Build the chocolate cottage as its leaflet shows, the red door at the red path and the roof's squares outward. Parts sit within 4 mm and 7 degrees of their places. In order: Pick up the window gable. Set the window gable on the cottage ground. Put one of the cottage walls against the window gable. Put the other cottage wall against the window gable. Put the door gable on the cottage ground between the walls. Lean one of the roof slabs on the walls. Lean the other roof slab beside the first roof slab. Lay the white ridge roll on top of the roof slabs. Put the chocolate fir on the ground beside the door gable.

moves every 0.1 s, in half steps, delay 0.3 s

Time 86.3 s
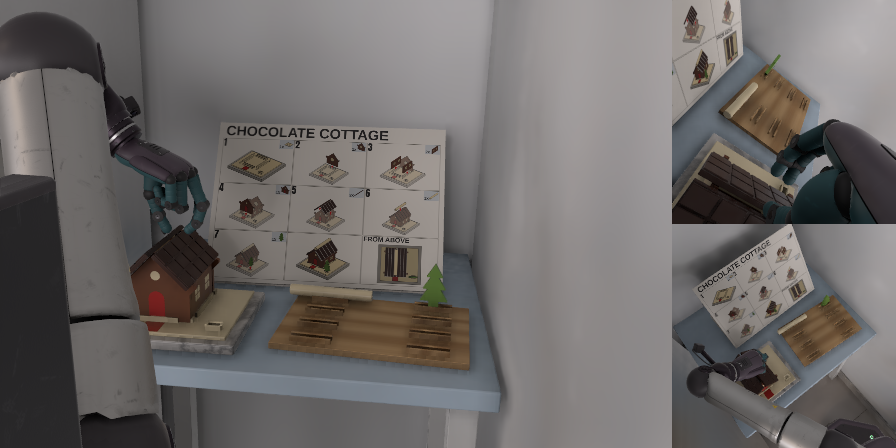C516 R443566484510600501599490486023t515528625i524566626m507566625r490541563l478540557e437506400

Rr500499501
R503498497501496502500t500495500i500505500m500505500r500499501l501499501
R506496498501492502500
R513492501499482503500
R523492503498472501500
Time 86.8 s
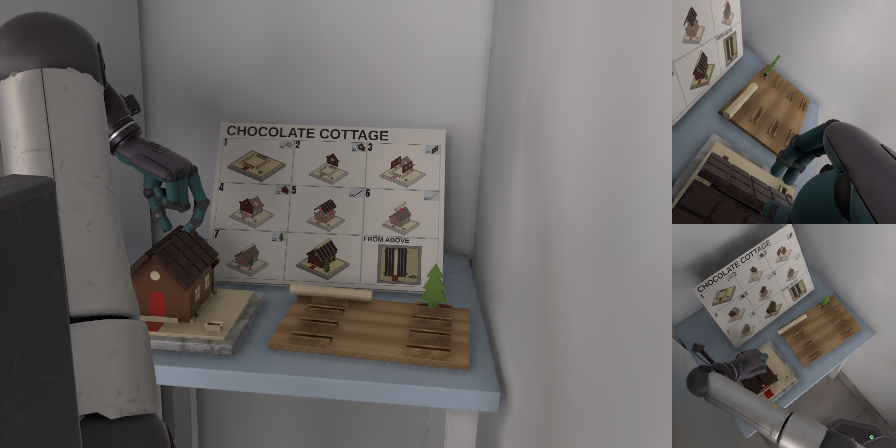C516 R443566484510600501599490486023t515528624i524566626m507566625r490541565l478540559e437506400

R537496506498462501500
R550504509498456501500
R560512513497454503500
R567518515497452503500
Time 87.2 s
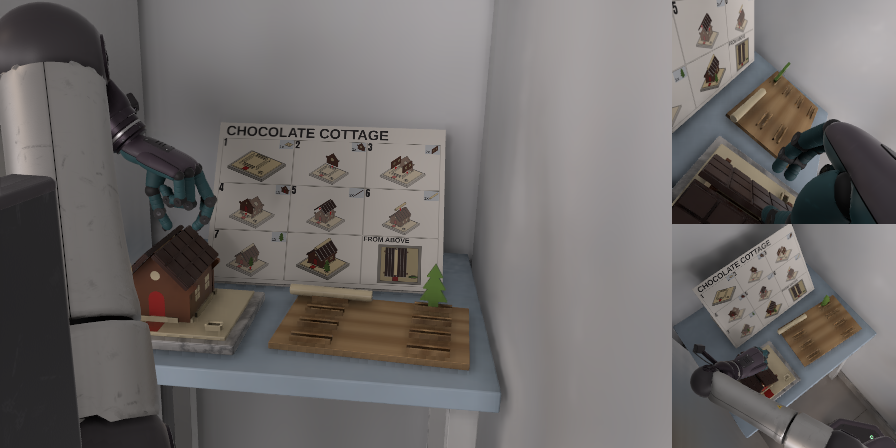C516 R446565485509600501600491500032t515523624i524570626m507571625r490540566l479539560e439503397

R570522516499452503500
R570524516499452503500
R570524516499452503500
R572524515499452503500
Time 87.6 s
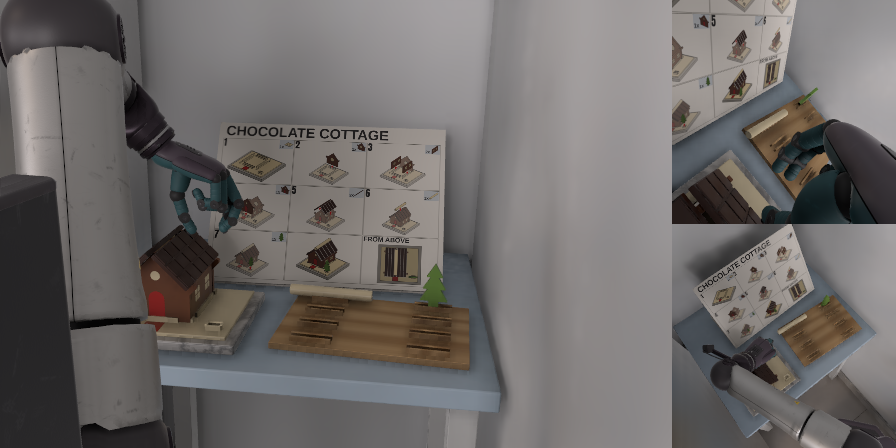C516 R456568487507600501596493527032t515523624i524570626m507571625r490540566l479539560e446499392

R572524515499452503500
R572522515499452503500
R570524516499454503500
R571524517499454503500
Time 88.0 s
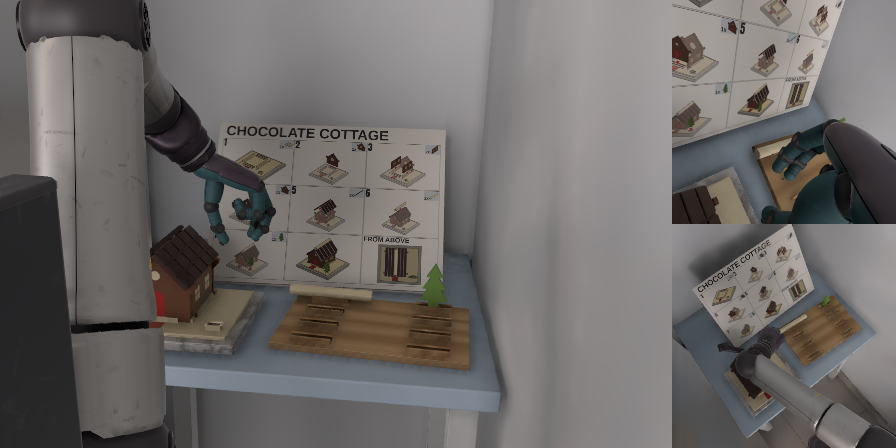C516 R468572490505600501585495552032t515523624i524570626m507571625r490540566l479539560e452496388

R573524517499454503500
R573522517499452503500
R572524515499452503500
R572524515499452503500
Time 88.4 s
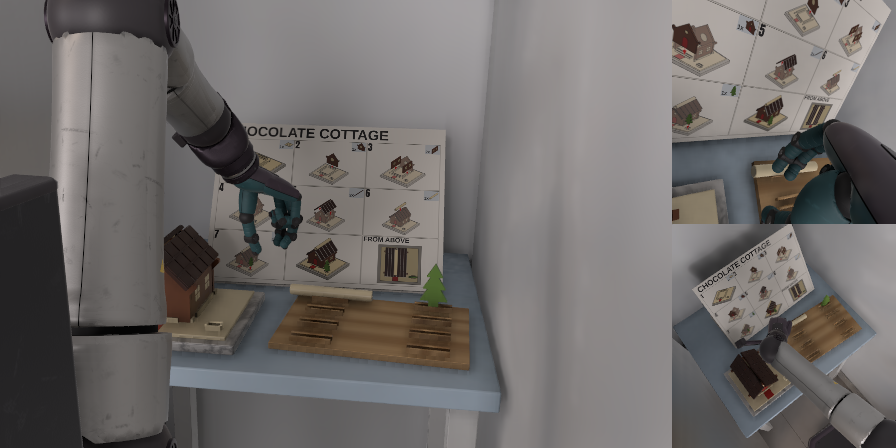C516 R479577494503600501568497573032t515523624i524570626m507571625r490540566l479539560e458495387

R570528516499452503500
R568530516499452503500
R560534513499454503500
R552540510499460503500
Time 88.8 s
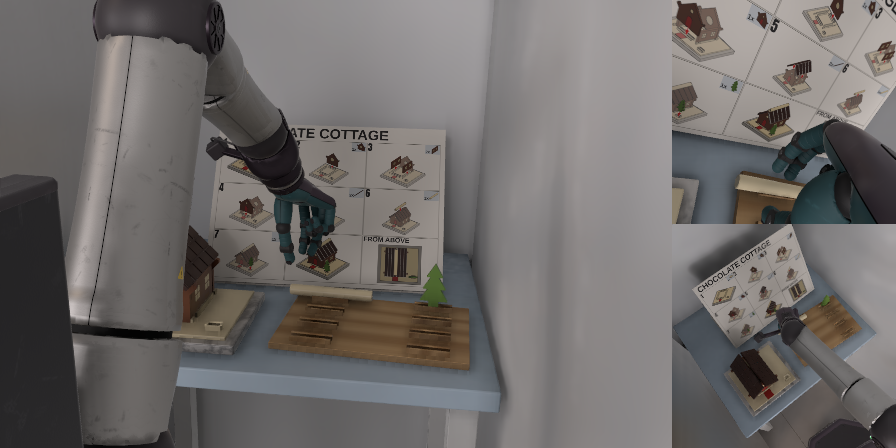C516 R490581496501600500545500589032t515523624i524570626m507571625r490540566l479539560e468497389

R538538508501468502500
R524532505500478500500
R513522501
hold
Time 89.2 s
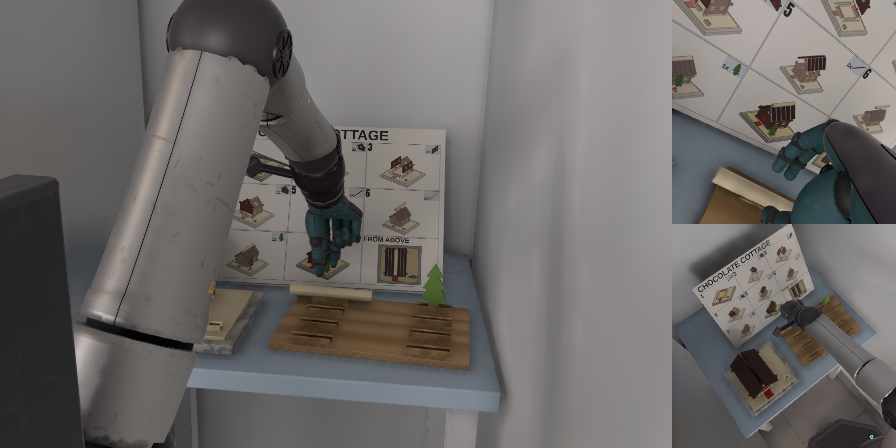C516 R499587498500600499525501597032t515523624i524570626m507571625r490540566l479539560e479500391

hold
hold
hold
R499504498
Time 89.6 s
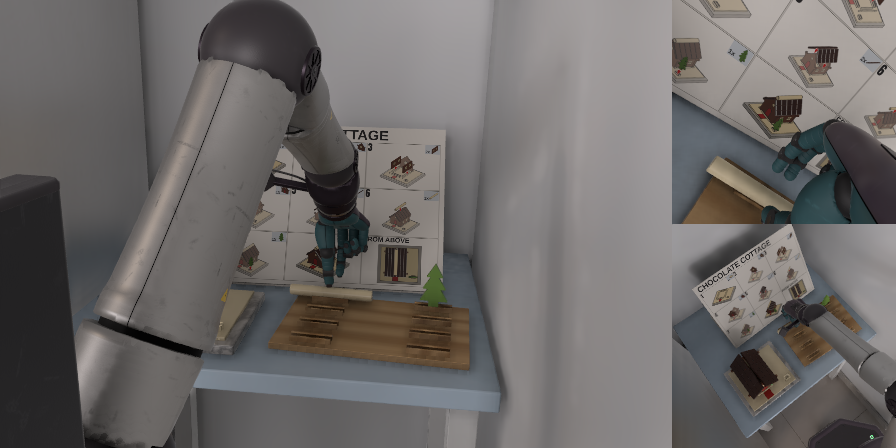C516 R501591499500600499518501598032t515523624i524570626m507571625r490540566l479539560e485502392

R499512498501500502500
R499524498
R499532498t500505500i500494500m500495500
R499532498
R499526498t500505500i500494500
Rt500504500i500494500m500495500
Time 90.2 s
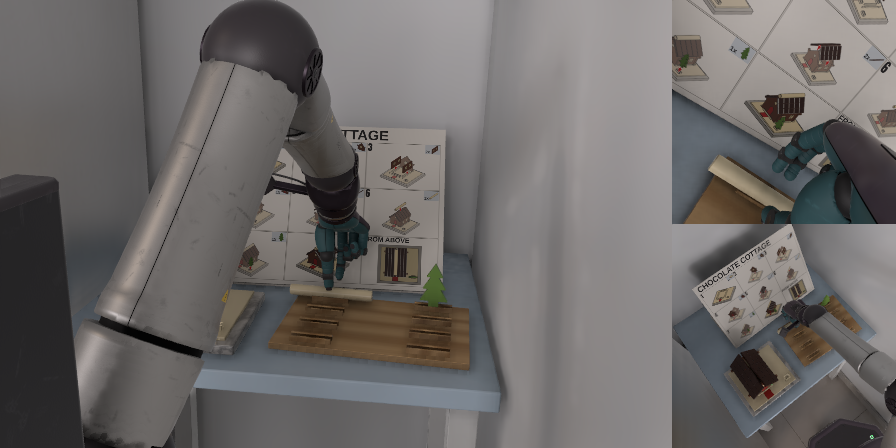C516 R501592499500600499518501598032t515523624i524570626m507571625r490540566l479539560e485503393

R499506498t500504500i500494500m500495500
Rt500504500i500494500m500495500
Rt500499500i500494500m500495500
Ri500499499m500495500
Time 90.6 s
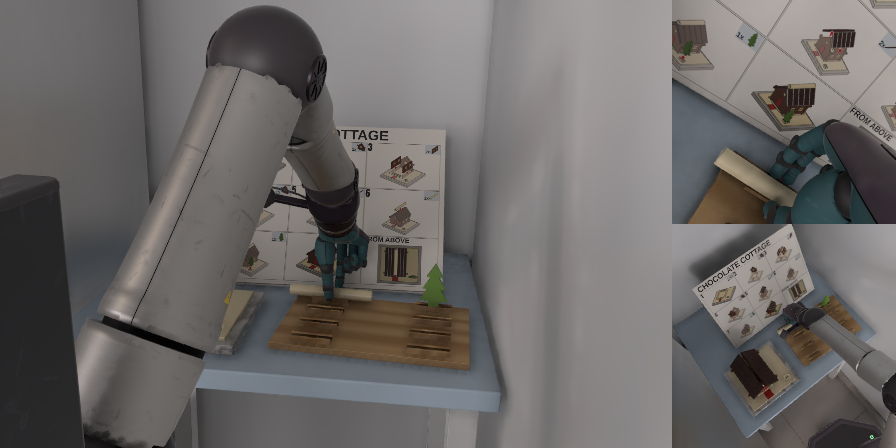C516 R501597499500600499518501598021t515529624i524564626m507565625r490540566l479539560e486504394

Rt500502500i499497499m499499500
R498496496t500511498i499496499m499499499r500500499l500501499
R498490496t501517496i499492498m499497498r500500497l500500497
R497482497500494500500t501518494i498491497m500494497l501500497
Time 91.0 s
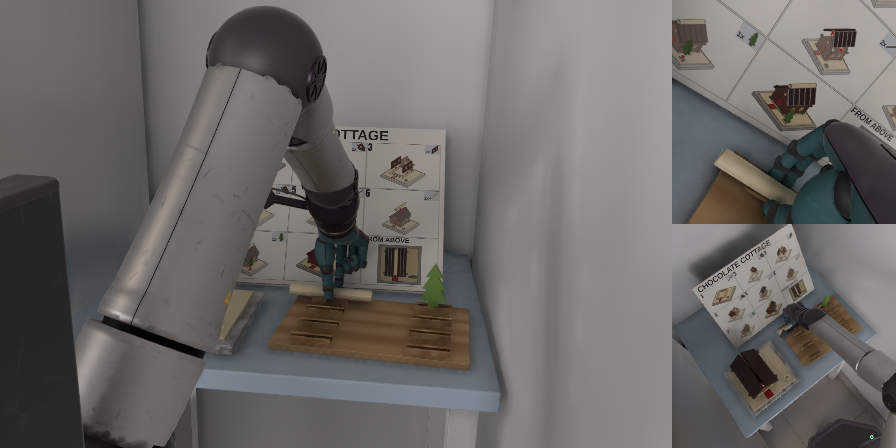C516 R501597499500600499518501598016t515528625i524559626m507559626r490540566l479539560e486504394

R492474497502486499500i498490496m500493496r500500497l501500497
R482468495502474499500t502517494i498489496m500491496r500500497l501501497
R470466491500464500500t503517495
R455464487500456500500i498490497r500500497l500500498e545506474
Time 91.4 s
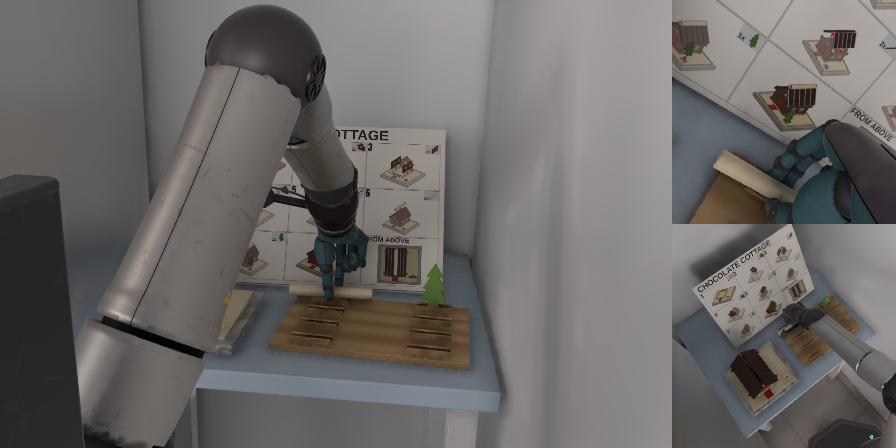C516 R500596499500600499517501598013t515532624i524559626m506560625r490540564l479539558e486504394

R441462484501452502500m499492497r500500497l500500498
R431460482501450502500
R426458480501450502500r500501498l500501498
R426458480500450500500
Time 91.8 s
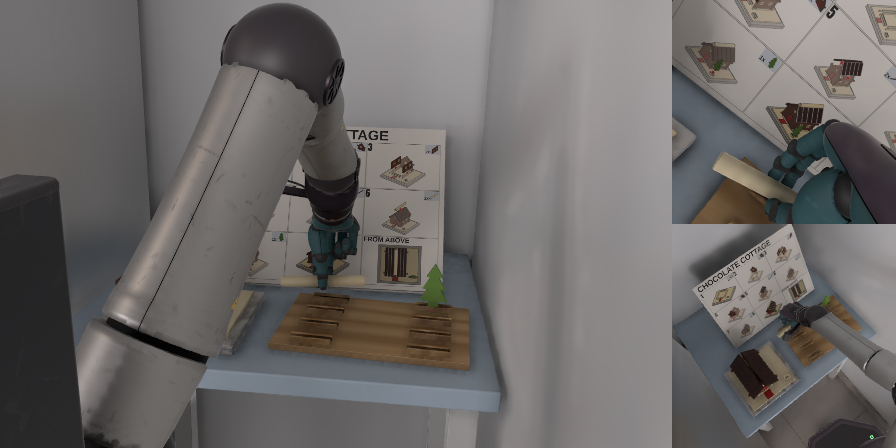C516 R495591498500600499496501600013t515531624i524558626m507559625r490540560l479540554e493504389

R426458480500450500500
R424458481500450500500r500501499l500501499
R424458481500450500500
R424456481499450503500
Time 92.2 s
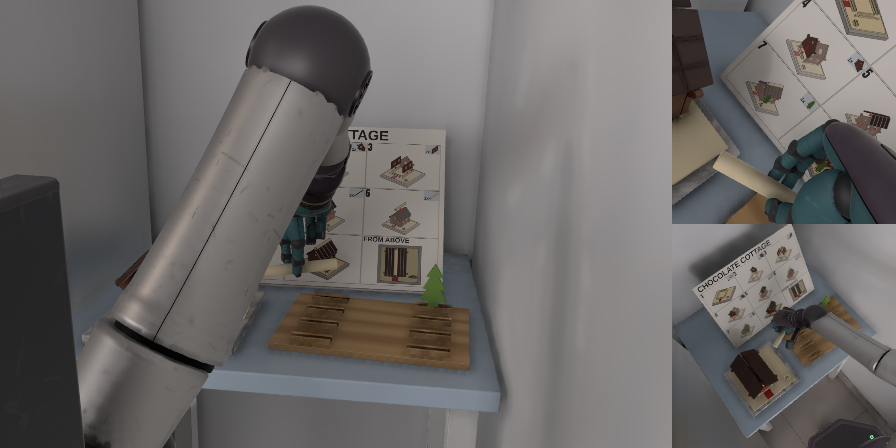C516 R485585495500600500472500596013t515531624i524558626m506559625r490541558l479540552e496504386

R426456480499450503500r499501499l500501499
R426458480501450502500
R423458479500450500500
R423458479500450500500
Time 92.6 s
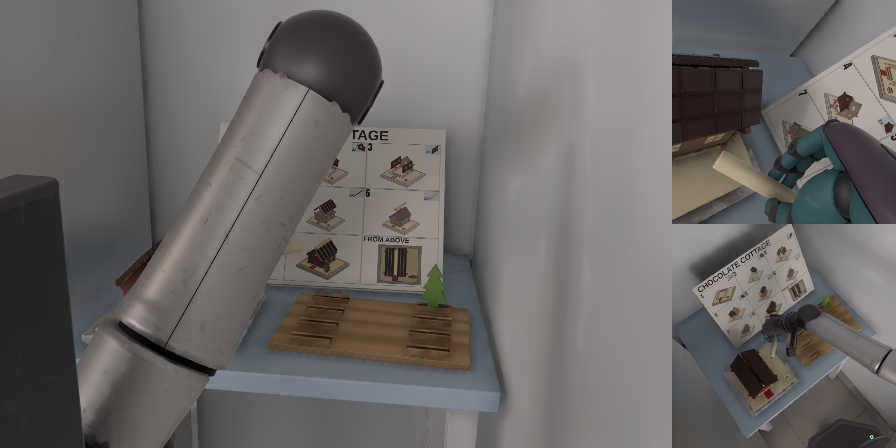C516 R472578492501600500446500584013t515531624i524558626m506559625r490541557l478541552e498505386

R423456479500450500500
R424458481500450500500
R426458480498450501500
R429462481498450501500
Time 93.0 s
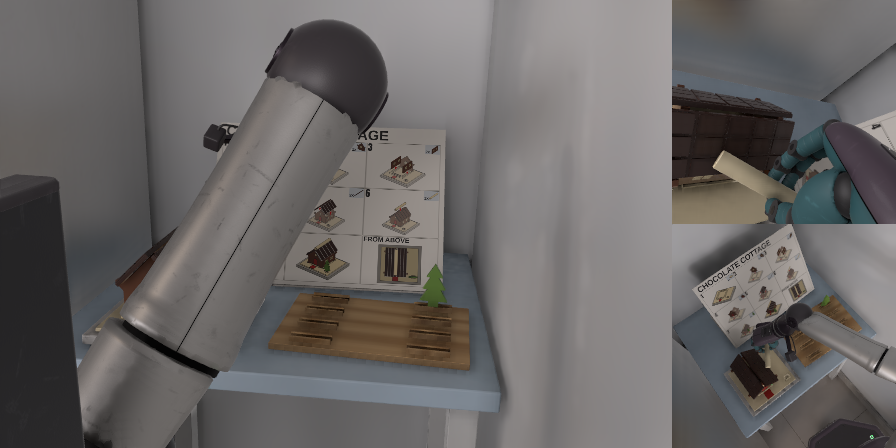C516 R459571489501600500424500565013t515531624i524558626m506559625r490542556l478542551e499507388

R434468483501450502500
R445484484501452502500
R460500487500458500500
R474512490500466500500
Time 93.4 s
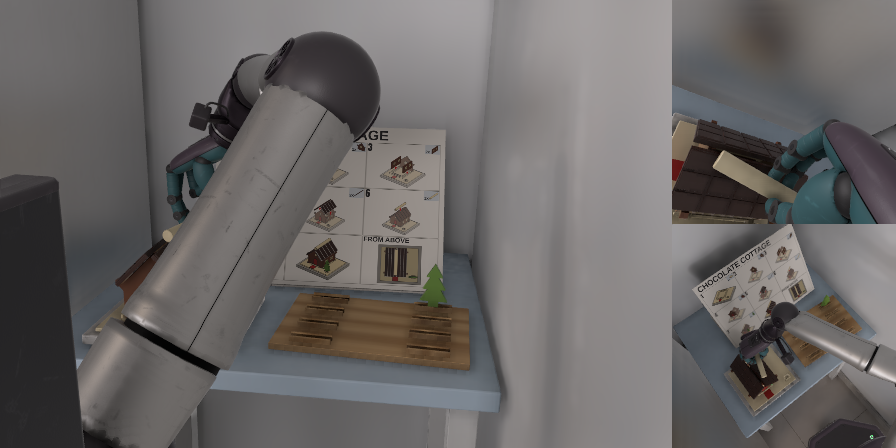C516 R447564486501600500409501540013t515531624i524558626m506559625r490542556l478542551e498509394

R484518494500478500500
R494514496
R497508497
R499502498500498500500
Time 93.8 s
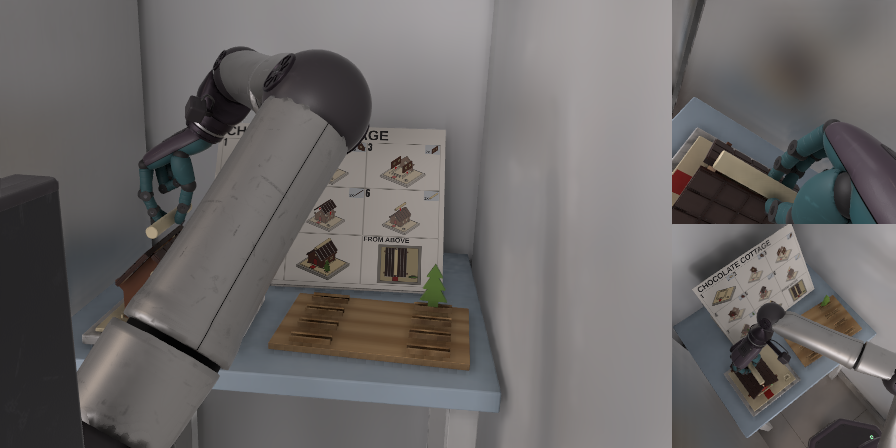C516 R439564484500600500401500516013t515531624i524558626m506559625r490542556l478542551e497513400

R501500497
hold
hold
R501498497498502501500
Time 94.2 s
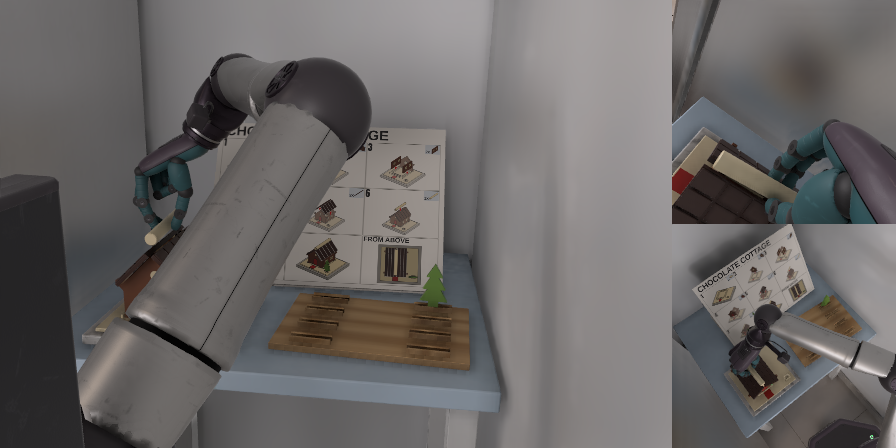C516 R438566484500600500401500511013t515531624i524558626m506559625r490542556l478542551e497515402

R502500499498504501500
R502502499496506502500
R504506498496508500500
R504512498
R502516499
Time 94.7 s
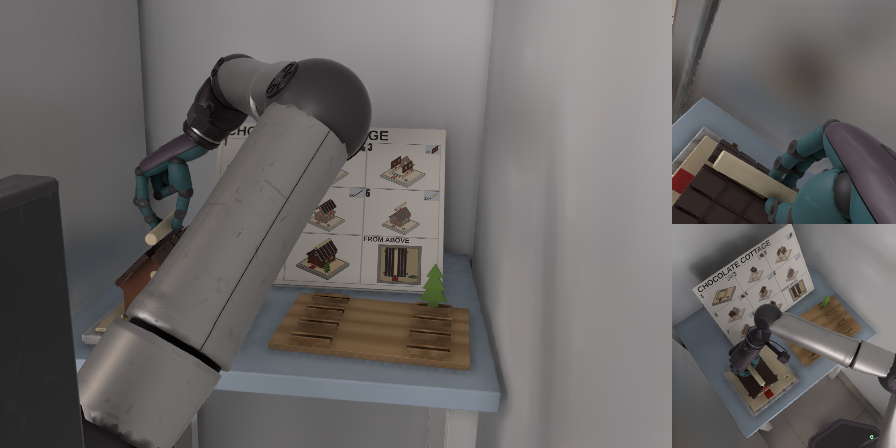C516 R438566484500600499401500512013t515531624i524558626m506559625r490542556l478542551e497515402

R502516499
R501512497
R501506497
hold
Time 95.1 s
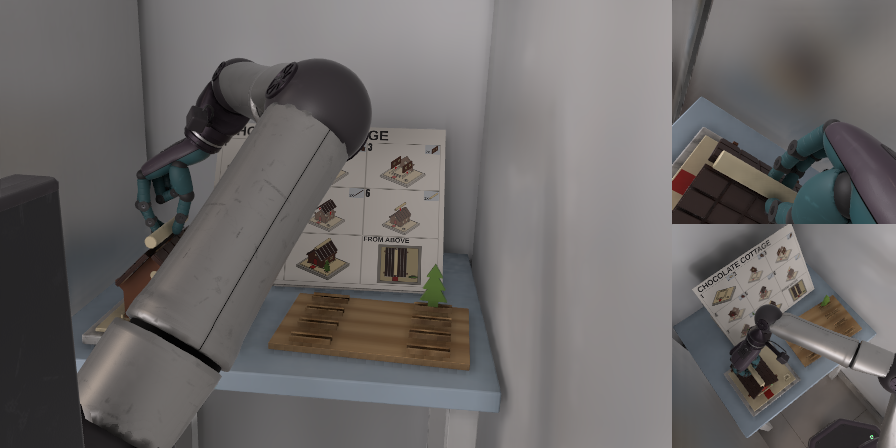C516 R439567484500600497401501515013t515531624i524558626m506559625r490542556l478542551e497515402

hold
Rt503513496i498492497m500495498r500501500
R501496497t501505499i499497499m500498499
Rt500499500i500501500m500501500r500499500
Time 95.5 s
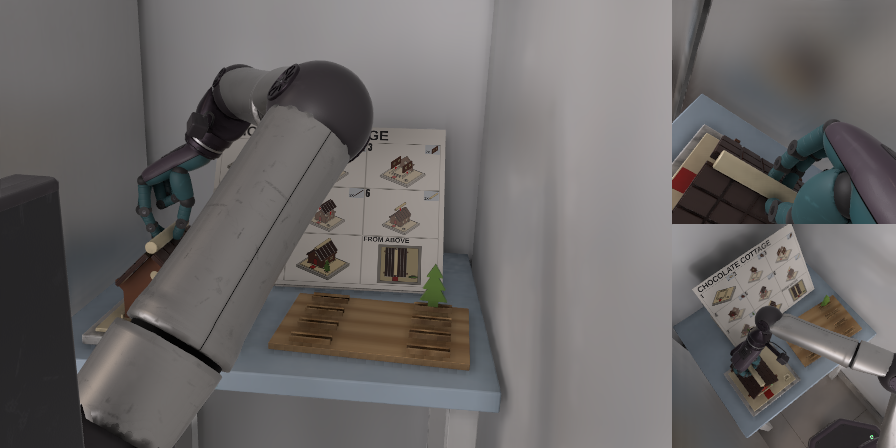C516 R439569484500600497401501515013t515531624i524558626m506559625r490542556l478542551e497515402

Rt500497500i500503500m500503500r500499500
Rt500495500i500505500m500505500
Rt500490500i500514499m500511500r500499504l500498503
Rt500494500i500510499m500508500l500499503
Rt500498500r500499508l501498506
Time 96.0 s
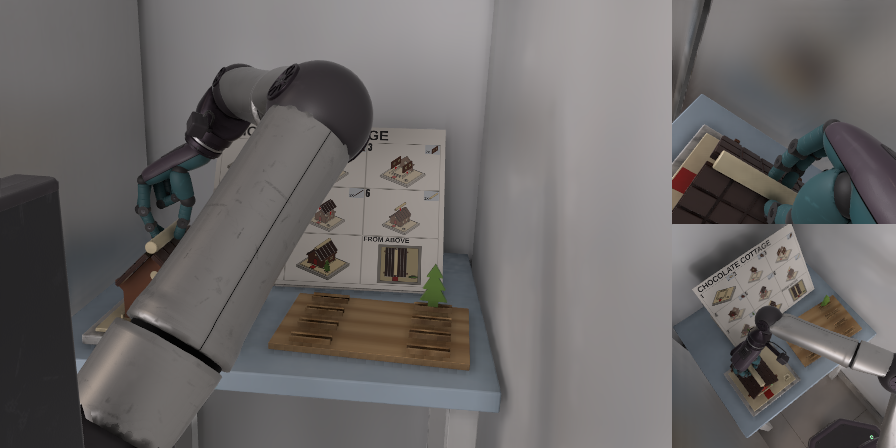C516 R439569484500600497401501515019t515528625i524561626m506562625r490542556l478542551e497515402

Rl501499503
R501494497t500506500i500496500m500495500r500500505l501498505
R501484497
R510472498500506500500i500496500
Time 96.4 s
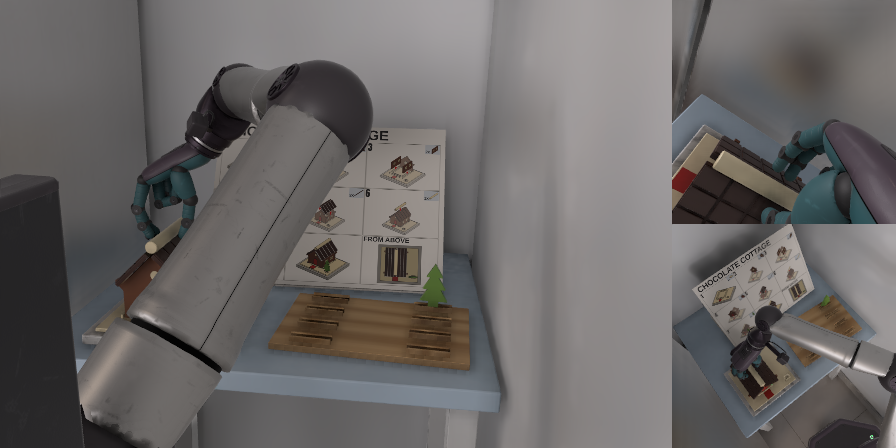C516 R439569484500600497401501515033t515522625i524571625m506570625r490540562l478540555e497515402

R524464500500514500500t500503499i500499500m500499500l500500501
R548464501500524500500t501508498i500498499m500497499r500500499l500501500
R571472502502534499500t500502499i500499500m500499500r500499500
R590484502502542499500t501506499i500497500m500497499r500500499l500500499e525480446
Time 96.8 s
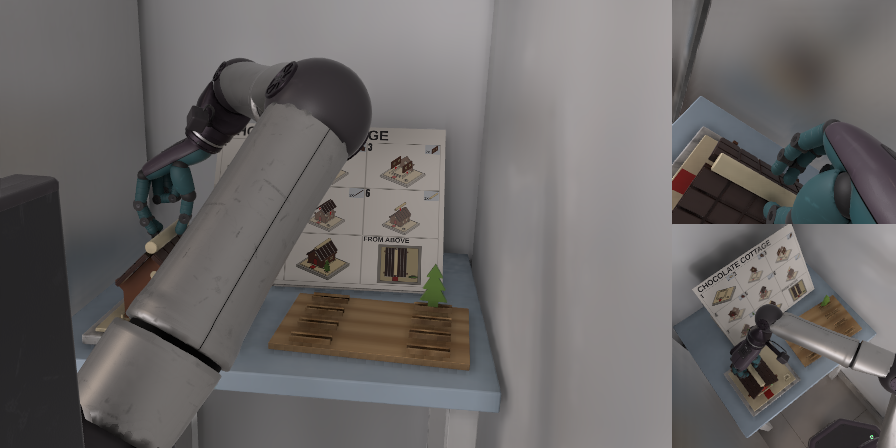C516 R439566484500600497401501517024t515528625i524567625m506565625r490540566l479539559e497514402

R602496504502548499500t501508498i499496500m500496499r500500497l501500497
R609506505500550500500t500496501i500499500m500502500r500500501l500500501
R613510505502550499500m500503501
R615514505502548499500t499492502r500500502l500500502
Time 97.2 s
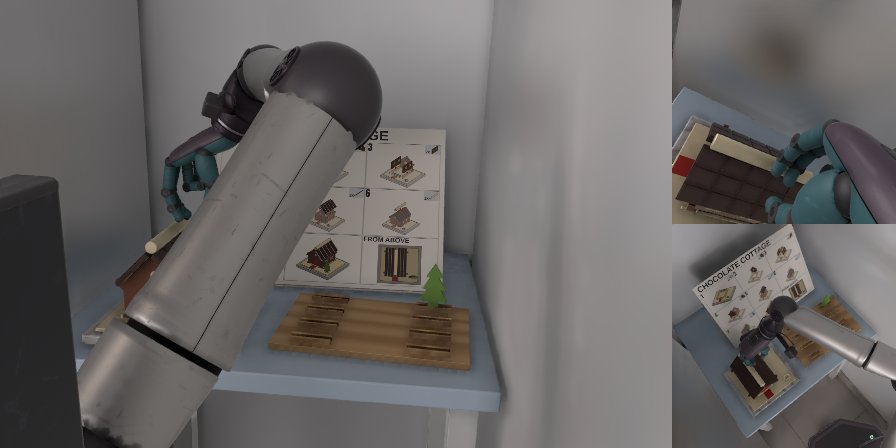C516 R451562485500600498407501536016t515533623i524565625m506563625r490540565l478539559e499511395

R616514507502548499500
R616514507502548499500
R616514507502550499500
R615514505502550499500
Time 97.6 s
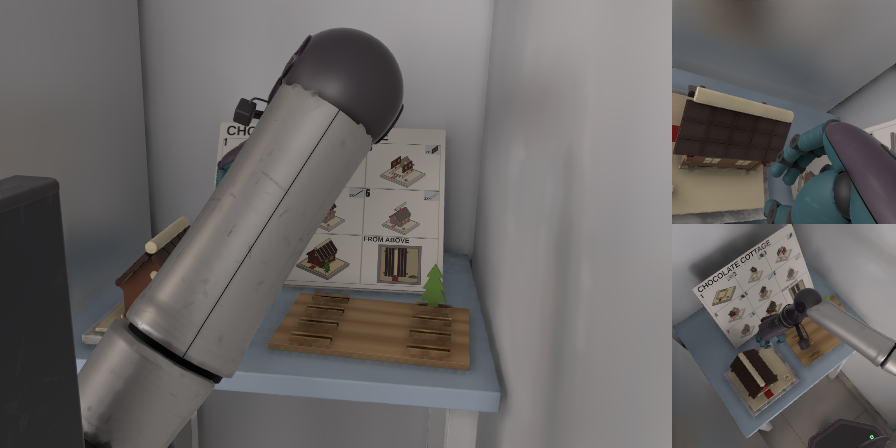C516 R472564486500600499422500563021t515529624i524565625m506565625r490540566l478539559e503508385

R615512505502550499500
R615512505502548499500
R616512507502548499500
R613514505501548497500
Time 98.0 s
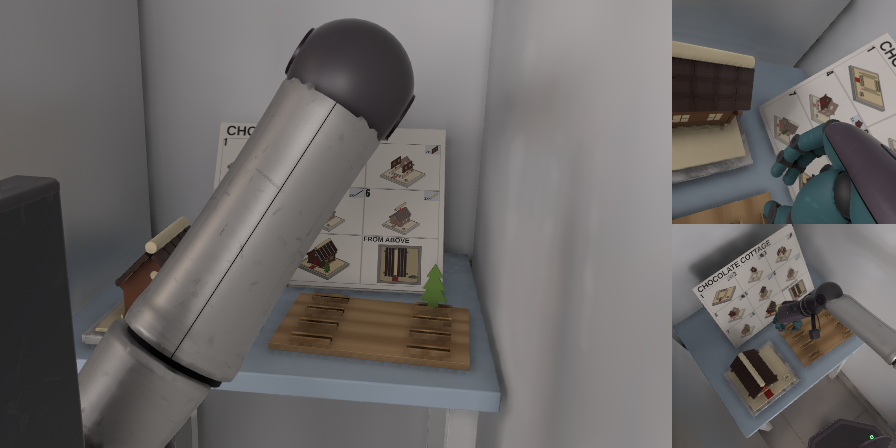C516 R489567488499600499440500580022t515528624i524565625m506565625r490540566l479539559e504506381

R613514505501550497500
R613514505501550497500
R615512505502550499500
R613514505502548499500
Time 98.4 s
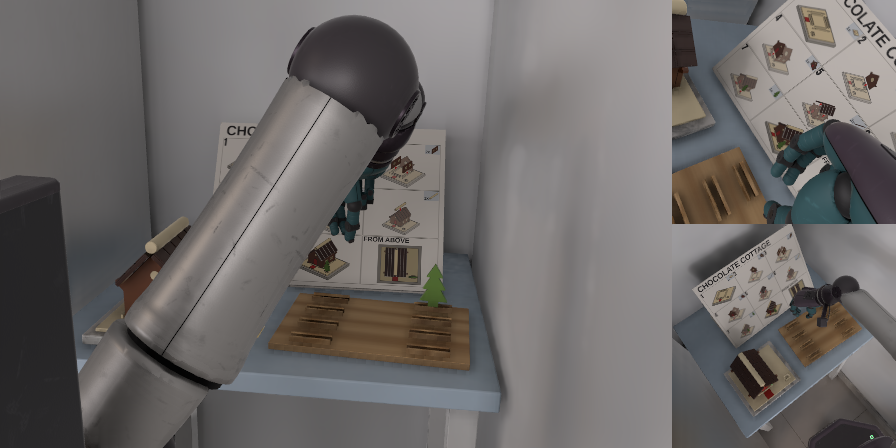C516 R508569489499600500465500594022t515528624i524565625m506565625r490540566l479539559e504506378

R607514506502548499500
R596516506501546497500e505510517
R582518504501542497500
R562520502501534497500
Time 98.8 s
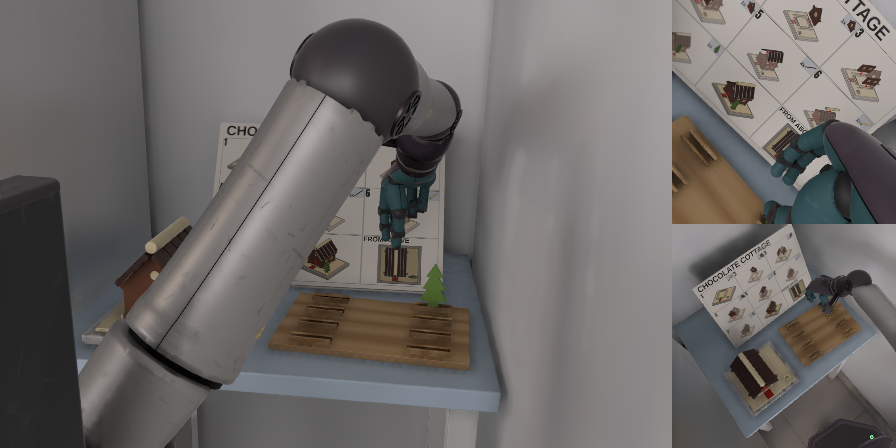C516 R527572490500600501493499600022t515528624i524565625m506565625r490540566l479539559e505506379

R539520500500522500500
R520514500
R508508499
hold
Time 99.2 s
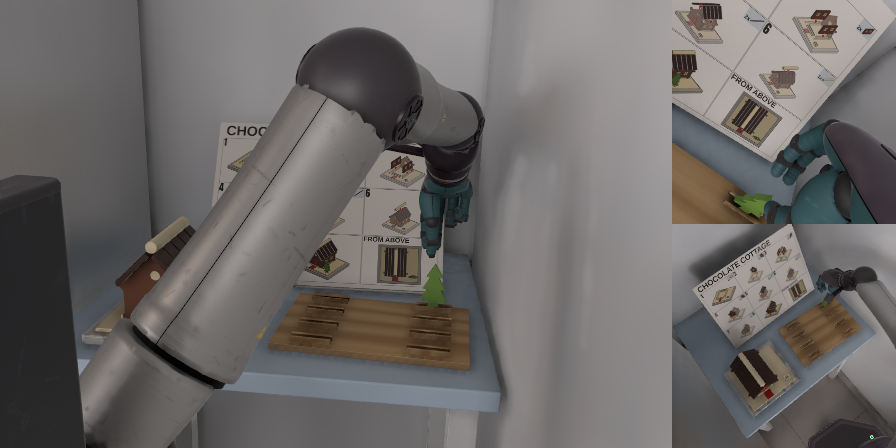C516 R541575491500600501517499599022t515528624i524565625m506565625r490540566l479539559e505508383

hold
hold
hold
hold
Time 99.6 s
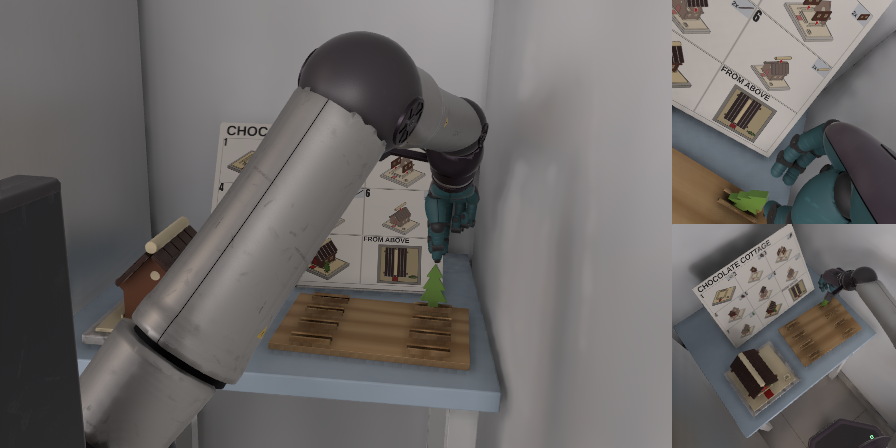C516 R542577491500600501518499598022t515528624i524565625m506565625r490540566l479539559e506509383

hold
R497498497
hold
hold
R497498499
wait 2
R499504498
R499514498
R499530498499502498500
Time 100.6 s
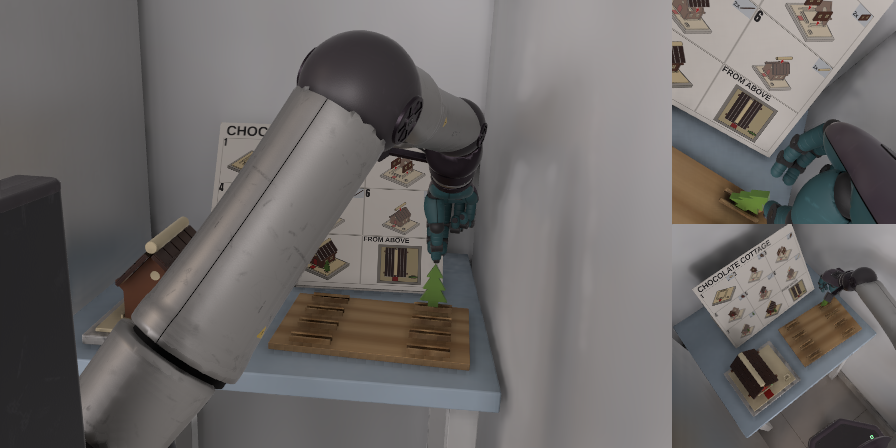C516 R541577491500600501518499598022t515528624i524565625m506565625r490540566l479539559e506508383

R497544499
R497552499
R497554499t500506500i500496500m500495500
R499544498
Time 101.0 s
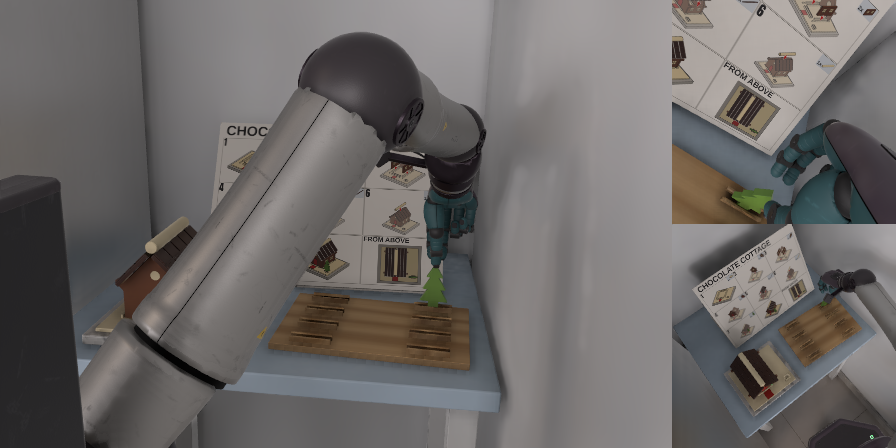C516 R542581491501600500519500598022t515528624i524565625m506565625r490540566l479539559e506509384

R499532498m500495500
R499518498t500505500i500496500m500495500
Rt500505500i500496500m500495500
Ri500496500m500495500
